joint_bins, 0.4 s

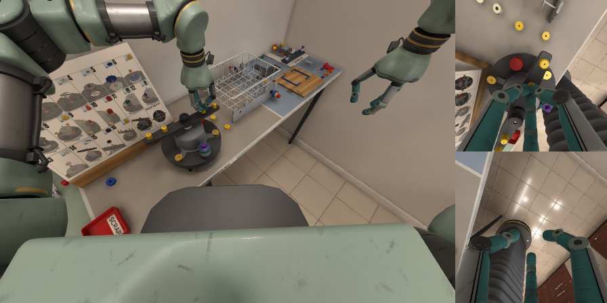R joints 124 67 -112 99 -118 121 -50, 439 -432 252, -1 -2 -100, -77 -63 2, 45, tips 0 -30 146, 26 16 147, -26 15 146. L joints 107 21 -102 92 -105 100 -47, 508 66 199, 1 0 -100, 8 -100 0, 0, tips 0 6 147, 7 -5 147, -7 -5 147. Torso joints 398. Base. Camera 91 -5 559, 53 -2 -85, -4 -100 0

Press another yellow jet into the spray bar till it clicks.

129 129 128 130 128 129 128 81 128 128 128 128 128 128 128 128 128 135 129 130 128 132 133 125 0 128 127 128 127 129 128 129 129 128 128 128 128 128
